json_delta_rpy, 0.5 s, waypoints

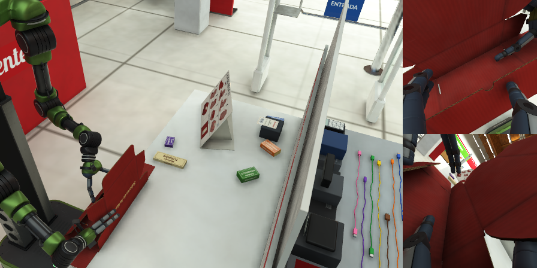R 562 -86 75, 27 96 1, 53 -16 83, 126, tips 0 -75 146, 12 74 147, -12 74 147. L 466 38 80, 73 -17 -67, -45 -85 -28, 126, tips 0 76 145, 12 -74 146, -12 -74 146. Base. Camera 1170 -736 1261, -26 72 -65, 92 38 6

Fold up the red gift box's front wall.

{"right": {"position": {"x": -1.8, "y": -0.4, "z": -8.2}, "rotation": {"roll": -1.4, "pitch": 0.2, "yaw": -0.1}, "thumb": {"thumb_x": 0.0, "thumb_y": -24.9, "thumb_z": -15.7}, "index": {"index_x": 0.0, "index_y": -1.1, "index_z": 0.2}, "middle": {"middle_x": 0.0, "middle_y": -0.9, "middle_z": 0.3}}, "left": {"position": {"x": 15.1, "y": 6.8, "z": -4.1}, "rotation": {"roll": -1.0, "pitch": 6.8, "yaw": 6.3}, "grip": 0.95, "thumb": {"thumb_x": 0.0, "thumb_y": -8.7, "thumb_z": 4.0}, "index": {"index_x": 0.0, "index_y": 0.4, "index_z": 0.4}, "middle": {"middle_x": 0.0, "middle_y": 0.8, "middle_z": 0.9}}, "base": {"forward": 0.3, "left": 0.3, "turn_left": 0.0}}
